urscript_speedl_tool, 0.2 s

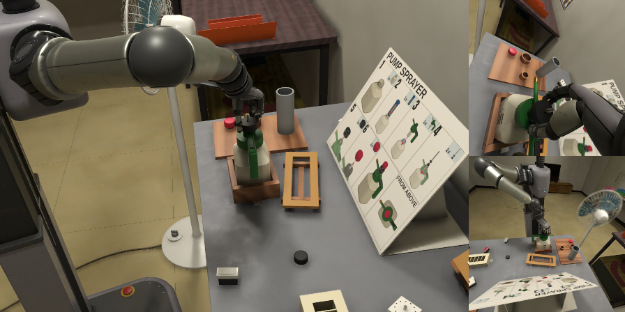R -18 608 966, -5 100 -9, 57 10 82, 49, tips 12 9 105, 20 70 105, 5 70 105, -8 33 55. Base. Camera 796, -5 59 81, 100 8 0

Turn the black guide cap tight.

speedl(in_tool([-0.002, 0.005, -0.001, -0.04, -0.13, -1.32]), a=5)
rq_move(99)
set_thumb([0.000, 0.000, 0.000])
set_index([0.000, 0.000, 0.000])
set_middle([0.000, 0.000, 0.000])
set_ring([0.000, 0.000, 0.000])
set_base([0.000, 0.000, 0.00])
